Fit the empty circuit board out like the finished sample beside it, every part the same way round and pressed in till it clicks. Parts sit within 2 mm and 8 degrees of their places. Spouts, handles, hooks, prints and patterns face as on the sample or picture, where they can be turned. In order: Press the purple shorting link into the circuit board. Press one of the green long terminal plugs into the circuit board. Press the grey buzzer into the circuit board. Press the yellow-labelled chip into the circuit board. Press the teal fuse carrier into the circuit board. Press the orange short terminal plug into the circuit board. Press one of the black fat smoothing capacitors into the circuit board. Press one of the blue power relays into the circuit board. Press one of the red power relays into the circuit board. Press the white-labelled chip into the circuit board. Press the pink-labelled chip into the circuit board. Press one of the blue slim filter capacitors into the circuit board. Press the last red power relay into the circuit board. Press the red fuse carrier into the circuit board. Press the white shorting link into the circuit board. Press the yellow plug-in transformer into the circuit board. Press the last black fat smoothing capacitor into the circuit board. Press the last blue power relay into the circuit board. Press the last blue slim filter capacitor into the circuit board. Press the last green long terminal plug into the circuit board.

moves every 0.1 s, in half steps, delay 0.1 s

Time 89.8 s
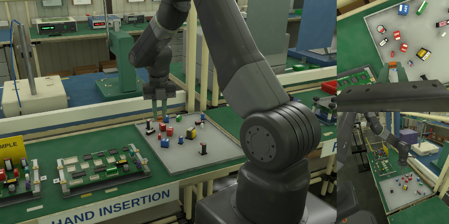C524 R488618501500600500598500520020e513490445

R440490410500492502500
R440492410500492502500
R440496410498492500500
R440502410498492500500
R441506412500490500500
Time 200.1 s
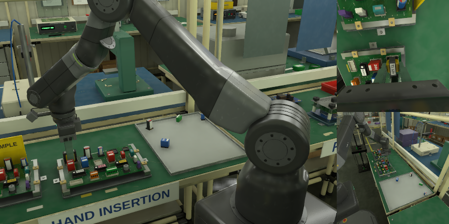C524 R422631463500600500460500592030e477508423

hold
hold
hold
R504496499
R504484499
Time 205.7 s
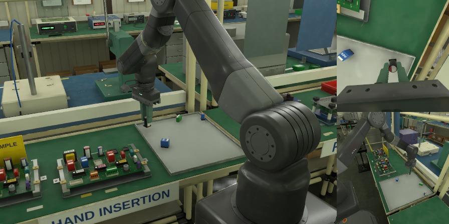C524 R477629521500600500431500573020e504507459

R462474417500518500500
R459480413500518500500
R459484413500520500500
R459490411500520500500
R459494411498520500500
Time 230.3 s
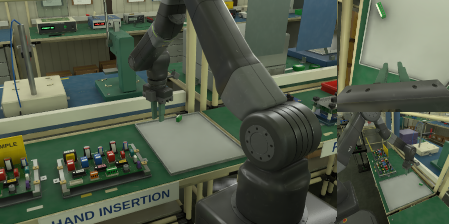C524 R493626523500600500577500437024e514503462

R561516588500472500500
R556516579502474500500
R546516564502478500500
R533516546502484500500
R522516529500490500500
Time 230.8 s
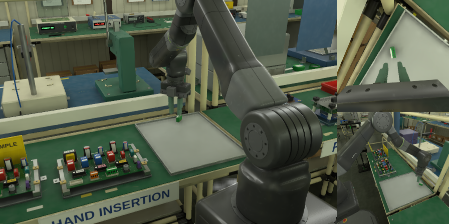C524 R508631543500600500590500456024e521513474

R512510514
R505504503
R500500498502500500500
hold
R500498498
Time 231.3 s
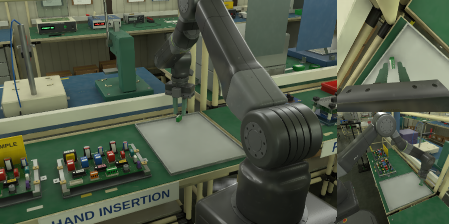C524 R510633546500600500591500459024e522515476

hold
hold
R497496496
hold
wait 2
R500512498
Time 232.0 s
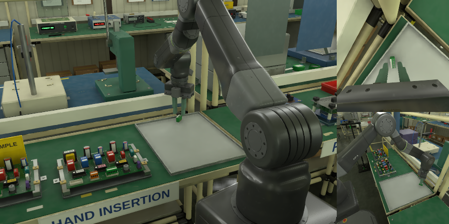C524 R510633546500600500591500459024e522515475

R500524498
R500524498
R500516498
hold
hold
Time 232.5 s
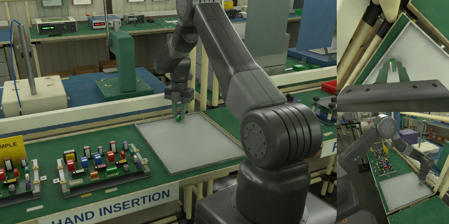C524 R510638546500600500591500459024e521518477

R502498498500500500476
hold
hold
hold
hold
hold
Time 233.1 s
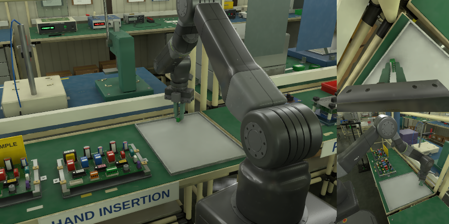C524 R510638546500600500591500459013e521518477

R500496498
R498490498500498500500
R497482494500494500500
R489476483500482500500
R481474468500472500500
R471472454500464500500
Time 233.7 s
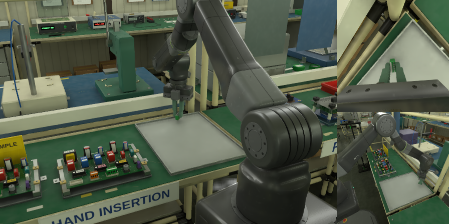C524 R507634543500600500596500470014e520514474

R463472443500462500500
R458472433500462500500
R455474430500460500500
R455474430500460500500
R455474430500462500500
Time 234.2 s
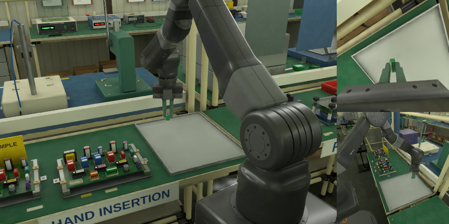C524 R496627526500600500600500507013e515503462

R455474430500462500500
R455476430498460500500
R455480430498460500500
R453480430500462500500
R453482430500462500500
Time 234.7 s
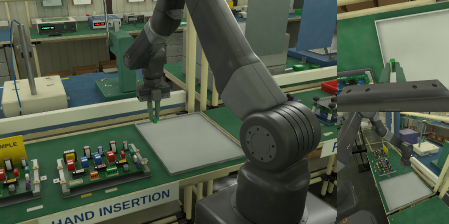C524 R484621508500600500591500542013e510495450

R455482430500460500500
R457484429500460500500
R455486430498462500500
R455490430498462502500
R455492430500460502500
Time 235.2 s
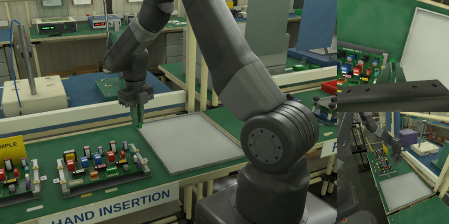C524 R471618489500600500570500571013e505490437

R456492432500460500500
R456494432500462500500
R457500429498462500500
R457502429498462500500
R457504429500460500500
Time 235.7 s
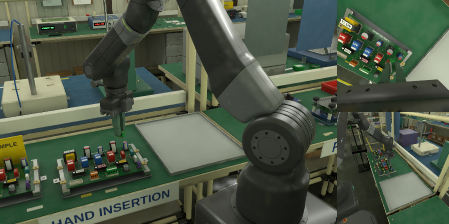C524 R460617473500600500543500590013e501488429

R456506432500460502500
R456508432500462502500
R456512432498462500500
R457516429498460500500
R458520431500460500500
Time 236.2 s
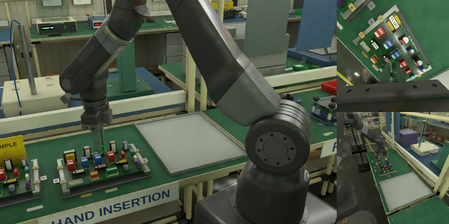C524 R446620453500600500504500600013e492490417

R458522433500462500500
R460526435500462502500
R466528444500462502500
R476526457500464500500
R484522472498472500500
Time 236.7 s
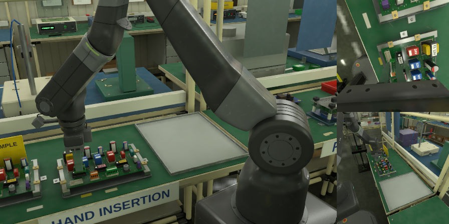C524 R435628437501600500469500595013e484495409

R491516483498482502500
R497508492500490502500
hold
R502498500500500500500
hold
R504498499
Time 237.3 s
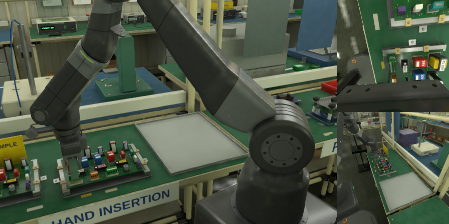C524 R434630435500600500460500592013e482497408

R504504499
R506508501
R504512501
R504514499
R502518500
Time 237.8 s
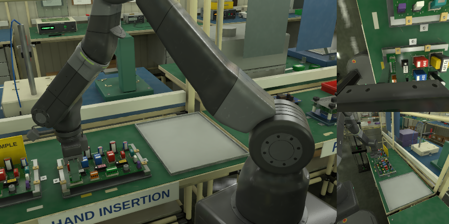C524 R434632435500600500461500592013e481498408

R502524500
R502530500
R502534500
R502534500
hold
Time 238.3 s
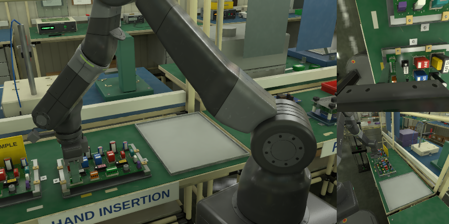C524 R434633435500600500460500592013e480499408

hold
R502512500
R502494500
R502490500
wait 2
R502490500500500500510
hold
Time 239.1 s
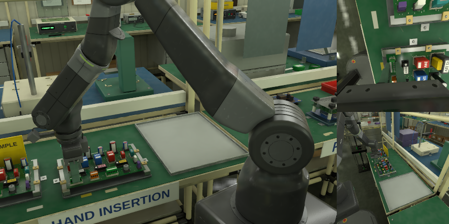C524 R434633435500600500460500592013e481498408

hold
hold
hold
R502500500
R502492500
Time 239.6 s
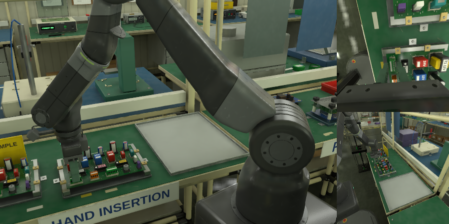C524 R434632435500600500460500592023e481498408

R502478500
R504458499
R504438497
R508422497
R514410496
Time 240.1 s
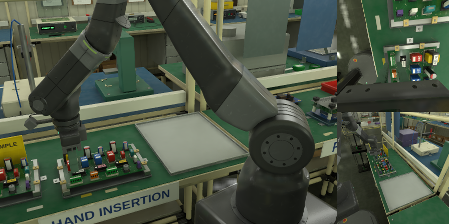C524 R435619435500600500460500592023e488490406

R521412493500500500540
R527424490500500500540
R529442490500500500540
R525460492500500500540
R518478495500500500540
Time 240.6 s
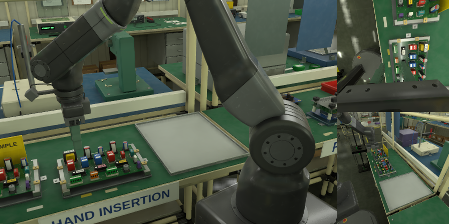C524 R441601433500600500460500592063e502480403

R508490499500500500540
R502496500500500500540
R502500500500500500540
R502500500500500500524
hold
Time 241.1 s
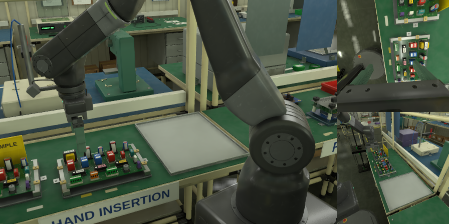C524 R441600433500600500460500592110e503479403

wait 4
R504500501
hold
R504498501
hold
hold
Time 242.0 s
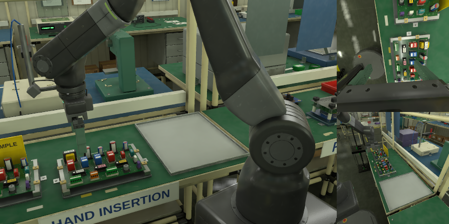C524 R441600433500600500461500592110e503479403

hold
hold
hold
hold
hold
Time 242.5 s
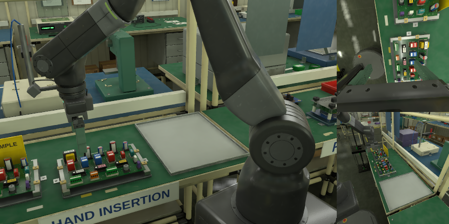C524 R441600433500600500461500592110e503479403

done
